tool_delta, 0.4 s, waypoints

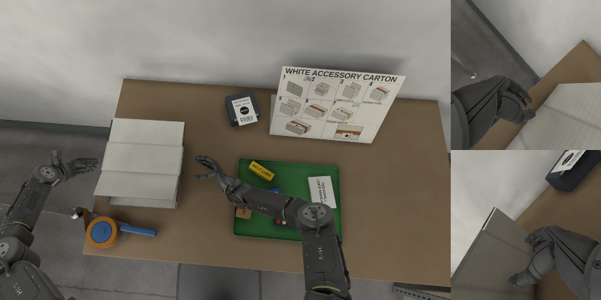R -110 970 264, -100 1 8, 8 34 94, 70, tips 13 -2 104, 18 81 105, 4 81 105, -11 81 102, -24 81 89. L -495 987 289, 78 56 27, 62 -66 -42, 12, tips 12 -27 105, 18 -52 105, 3 -52 105, -11 -52 102, -23 -54 92. Base. Camera 1066, 0 95 32, 100 0 0

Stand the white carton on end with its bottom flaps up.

R500499524500500500501t500500500i500500500m500500500r500500500l500499500 L500515518t500500500i500500500m500500500r500500500l500500500 B500500500
